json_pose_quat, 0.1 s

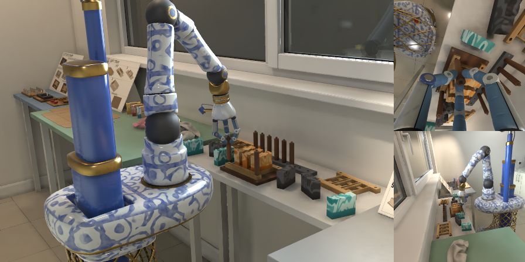R 393 111 119, 14 -1 -99, 98 -13 14, 11, tips 0 -12 145, 12 7 145, -13 8 146. Base. Camera -615 -1195 627, 53 80 -27, 82 -57 -5
{"arm": {"position": [0.393, 0.111, 0.119], "rotation": [0.049, 0.750, 0.658, 0.048], "gripper": 0.011, "thumb": [0.000, -0.012, 0.145], "index": [0.012, 0.007, 0.145], "middle": [-0.013, 0.008, 0.146]}, "base": [0.000, 0.000, 0.000]}

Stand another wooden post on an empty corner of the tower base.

{"arm": {"position": [0.393, 0.111, 0.113], "rotation": [0.052, 0.750, 0.658, 0.044], "gripper": 0.017, "thumb": [0.000, 0.011, 0.130], "index": [-0.017, -0.008, 0.123], "middle": [0.017, -0.010, 0.122]}}
